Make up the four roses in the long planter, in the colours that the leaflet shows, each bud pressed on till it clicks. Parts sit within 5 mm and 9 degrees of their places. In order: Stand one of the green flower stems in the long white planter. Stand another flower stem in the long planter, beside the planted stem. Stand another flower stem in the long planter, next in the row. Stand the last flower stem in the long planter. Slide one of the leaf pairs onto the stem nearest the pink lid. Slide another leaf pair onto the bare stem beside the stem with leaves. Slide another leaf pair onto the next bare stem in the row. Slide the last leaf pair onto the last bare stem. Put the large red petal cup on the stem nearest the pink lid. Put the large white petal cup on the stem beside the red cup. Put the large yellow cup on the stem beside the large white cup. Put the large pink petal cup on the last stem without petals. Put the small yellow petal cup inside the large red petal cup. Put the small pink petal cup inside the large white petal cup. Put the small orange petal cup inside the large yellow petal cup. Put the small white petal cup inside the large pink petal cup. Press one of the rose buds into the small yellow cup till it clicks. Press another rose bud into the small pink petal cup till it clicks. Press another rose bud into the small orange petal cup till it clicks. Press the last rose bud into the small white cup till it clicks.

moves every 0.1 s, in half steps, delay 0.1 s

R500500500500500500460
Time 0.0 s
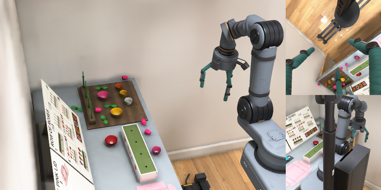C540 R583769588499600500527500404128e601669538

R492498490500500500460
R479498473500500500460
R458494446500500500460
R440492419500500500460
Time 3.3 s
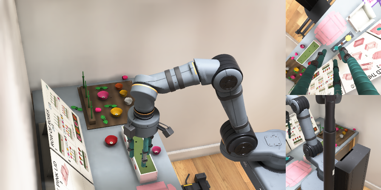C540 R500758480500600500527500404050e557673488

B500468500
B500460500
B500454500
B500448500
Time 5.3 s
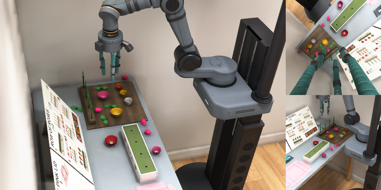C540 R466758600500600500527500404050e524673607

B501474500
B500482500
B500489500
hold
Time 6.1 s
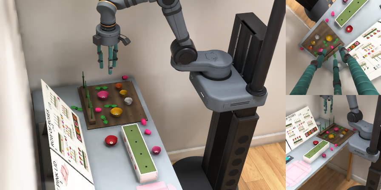C540 R464758608500600500527500404050e521673615

hold
R500506500e500506500
R500520498e500520500
R500536500e500534500
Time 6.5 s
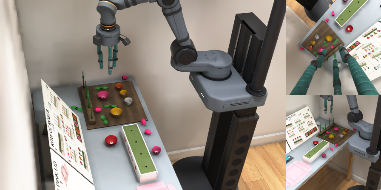C540 R464760608500600500527500404050e521674615

R500548500e498542500
R500554500e498544500
R500548500e500544500
R500544500e500542500
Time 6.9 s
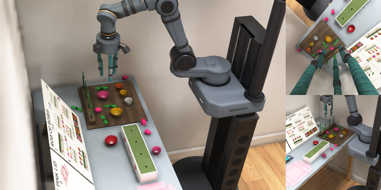C540 R464771608500600500527500404050e520684615

R500538500e500540500
R500538500e500540500
R500538500e500540500
R500536500e502540500
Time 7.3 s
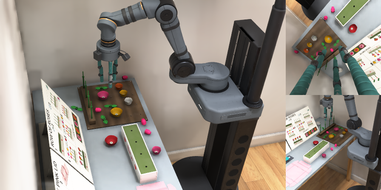C540 R464780608500600500527500404050e521692615

R500524500e502536500
R500508500
hold
hold
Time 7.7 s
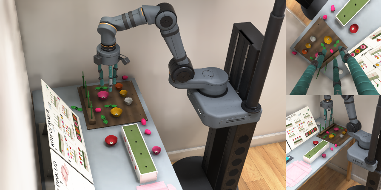C540 R464782608500600500527500404050e521697615

hold
hold
R479514493500500500472
R458528487
R432544481
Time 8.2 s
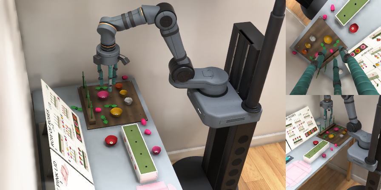C540 R461784607500600500527500404046e516699614

R419552476
R429546480
R448532485
R467518491
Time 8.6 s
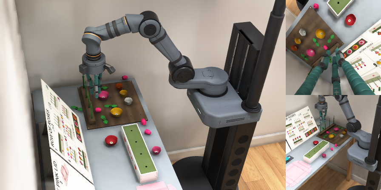C540 R445795602501600500527500404022e501708610

R478510495
R488506497
R496502499
hold
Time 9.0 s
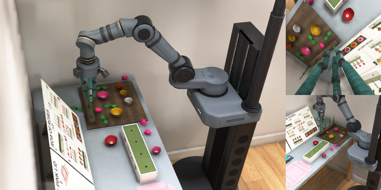C540 R442796602501600500527500404022e499710610

hold
hold
hold
R500502498500500500487
R503504497
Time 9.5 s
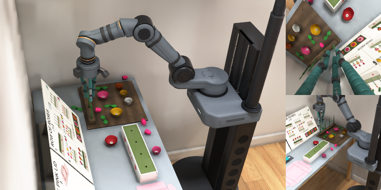C540 R442796602500600500527500404022e499710610

R505508495
R505508495
R503510497
R500512498
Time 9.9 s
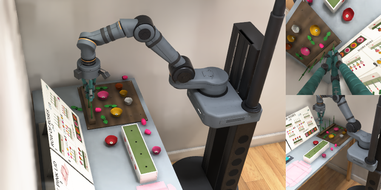C540 R443798601500600500527500404008e499710609

R500512500
R500510500
R500510500
R500512500
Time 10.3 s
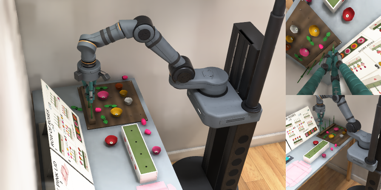C540 R443800601500600500527500404008e499710609

R500512500
R500512500
R500512500
R500512500
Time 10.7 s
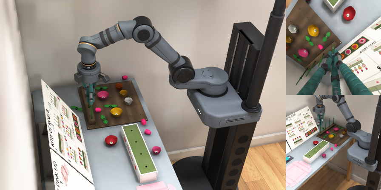C540 R443803601500600500527500404008e498711609

R500510500
R500510500
R500512500
R500512500
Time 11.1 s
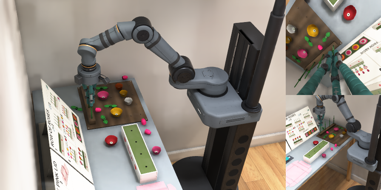C540 R443805601500600500527500404008e498711609

R500512500
R500510500
R500510500
R500512500
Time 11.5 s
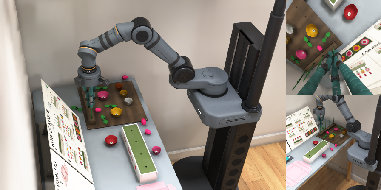C540 R443808601500600500527500404008e497712609

R500512500
R500500500
hold
hold
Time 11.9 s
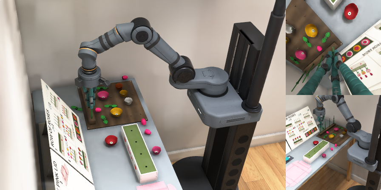C540 R443808601500600500527500404008e497712609

hold
hold
hold
R500498498
R500496498500500500492
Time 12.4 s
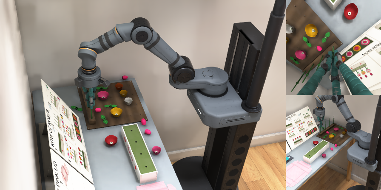C540 R443808601500600500527500404008e497712609

R500496500
R500498500
hold
hold
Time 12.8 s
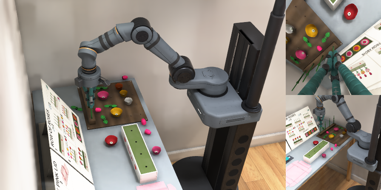C540 R443808601500600500527500404003e497712609

hold
hold
hold
hold
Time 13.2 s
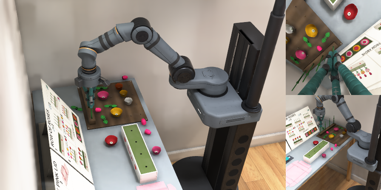C540 R443808601500600500527500404003e497712609

hold
R500478500
R505458497
R522450476
R542454450
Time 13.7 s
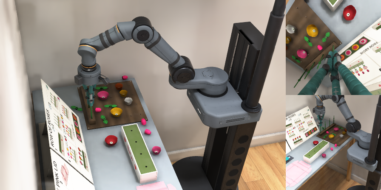C540 R444802600499600500527500404002e501709608

R562466423
R572480411
R577486408
R577486408
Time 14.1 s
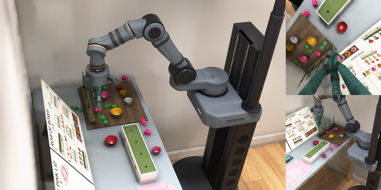C540 R460795581499600500527500404002e513702599

R577486408
R575486408
R575486408
R577486408
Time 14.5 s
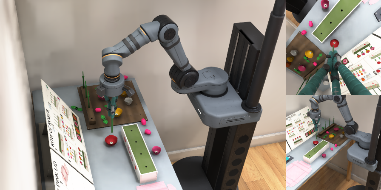C540 R474792564500600500527500404002e524699590

R577486408
R577486408
R575484408
R575486408
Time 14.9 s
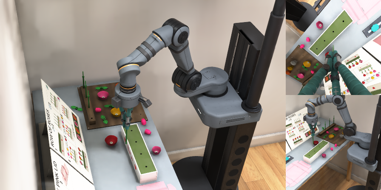C540 R493789541500600500527500404002e533698581

R567488416
R558490429
R544496448
R530504466
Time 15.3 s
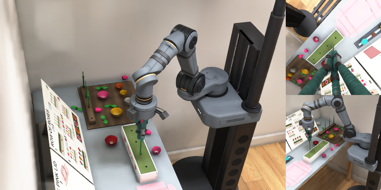C540 R505787527500600501527501404002e538698572

R514510481
R504514493
R500510498
hold
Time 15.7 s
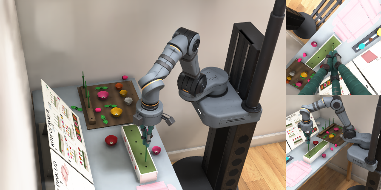C540 R508789523501600500527500404002e539699570

R500500502500500502500
hold
hold
hold
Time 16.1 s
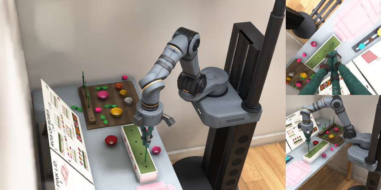C540 R508789524500600500527500404002e539699570

R500502498
R502506498
R504510499
R504510499
R504510499
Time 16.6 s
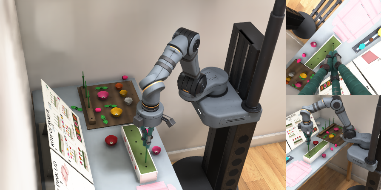C540 R508791523500600500527500404002e539699570

R502512500
R502512500
R502510500
R500510500
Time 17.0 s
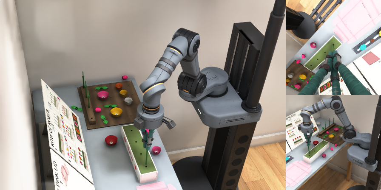C540 R509793523500600500527500404002e539699569

R500512500
R500512500
R500510498
R500510500
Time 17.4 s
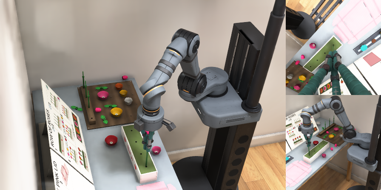C540 R509795523500600500527500404002e539699569

R502512500
R500512500
R500512500
R500512500
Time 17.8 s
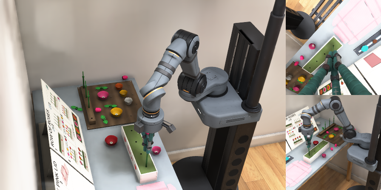C540 R509798523500600500527500404002e538700568

R500510500
R500510500
R500512500
R500512500
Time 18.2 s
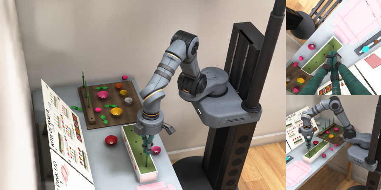C540 R509800523500600500527500404002e538700567

R500510500
R500510500
R500512500
R500512500
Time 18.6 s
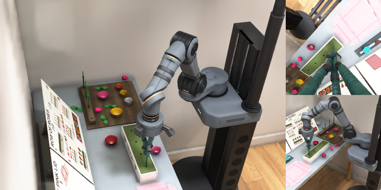C540 R509803523500600500527500404002e537701566

R500512500
R500508500
R500500500
hold
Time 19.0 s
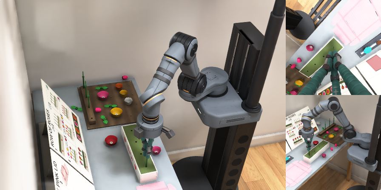C540 R509804523500600500527500404002e537701566

hold
hold
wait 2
R500500500500500500510
hold
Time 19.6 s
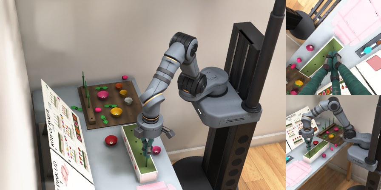C540 R509804523500600500527500404002e537701566

hold
hold
hold
hold
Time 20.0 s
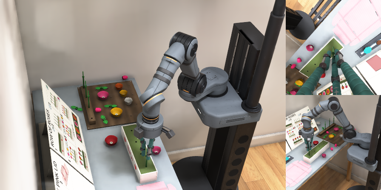C540 R509804523500600500527500404016e537701566

hold
hold
R500478500
R500454502
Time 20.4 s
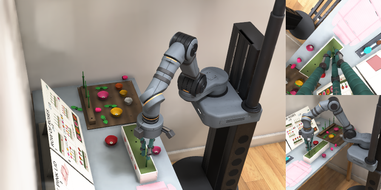C540 R509804523500600500527500404016e537701566

R494432507
R488422516500500500506
R468434542
R448456571
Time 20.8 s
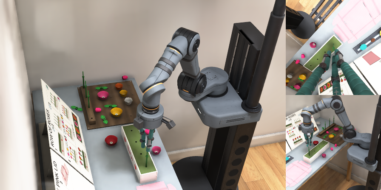C540 R506788527499600499527500404021e539698574

R433484590
R427504599
R427512599502500498500
R427512599
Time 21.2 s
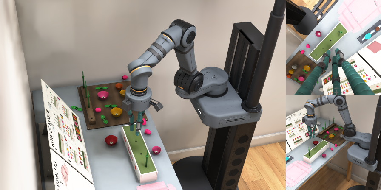C540 R491787548500600500527500404022e533696585

R427512599
R427510599
R427510599500500500500
R430512597
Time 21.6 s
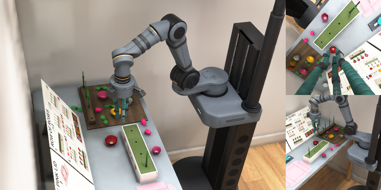C540 R477789566500600500527500404022e524698595

R428512597
R427512599
R427512599
R429512599
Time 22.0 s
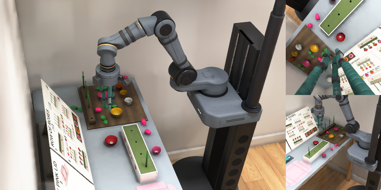C540 R459792590501600500527500404022e513701605

R430510597
R430510597
R433510590
R442510578
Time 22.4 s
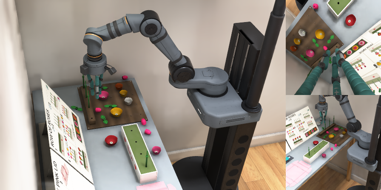C540 R446794609501600500527500404022e501708616

R457512556
R472514537
R486516519
R494514507
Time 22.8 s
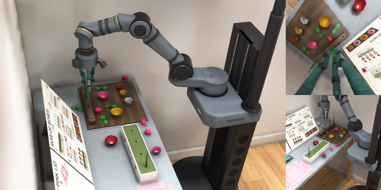C540 R438797620500600500527500404022e495713621

R500508500
hold
R498500500
hold
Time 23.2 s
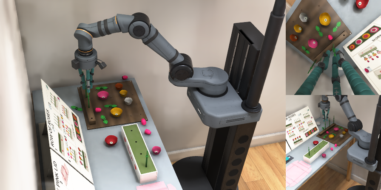C540 R438798620500600500527500404022e495713621

hold
hold
R502514498
R502530498500500498500
